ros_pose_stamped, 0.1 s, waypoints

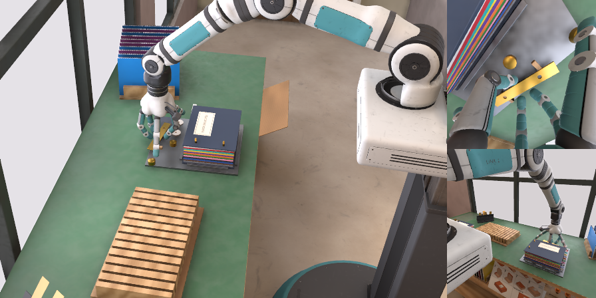R 717 -102 27, 0 -1 -100, 100 -10 0, 33, tips 0 -24 146, 113 -36 129, 14 20 146, -15 20 147, -113 -37 129. Base. Camera 323 1270 1076, 11 -78 -61, -98 -18 6
pose: {position: {x: 0.7166, y: -0.1023, z: 0.0275}, orientation: {x: 0.741, y: 0.671, z: -0.003, w: 0.001}}
gripper: {position: 0.0329}
thumb: {thumb_x: 0.0000, thumb_y: -0.0244, thumb_z: 0.1463}
index: {index_x: 0.1129, index_y: -0.0363, index_z: 0.1291}
middle: {middle_x: 0.0143, middle_y: 0.0196, middle_z: 0.1464}
ring: {ring_x: -0.0146, ring_y: 0.0199, ring_z: 0.1470}
little: {little_x: -0.1128, little_y: -0.0367, little_z: 0.1292}
base: {forward: 0.0000, left: 0.0000, turn_left: 0.000}

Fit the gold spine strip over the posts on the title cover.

pose: {position: {x: 0.7173, y: -0.1017, z: 0.0226}, orientation: {x: 0.738, y: 0.675, z: 0.000, w: -0.004}}
gripper: {position: 0.0306}
thumb: {thumb_x: 0.0000, thumb_y: -0.0234, thumb_z: 0.1463}
index: {index_x: 0.1114, index_y: -0.0361, index_z: 0.1305}
middle: {middle_x: 0.0133, middle_y: 0.0185, middle_z: 0.1464}
ring: {ring_x: -0.0126, ring_y: 0.0179, ring_z: 0.1460}
little: {little_x: -0.1138, little_y: -0.0369, little_z: 0.1282}
base: {forward: 0.0002, left: -0.0003, turn_left: 0.000}
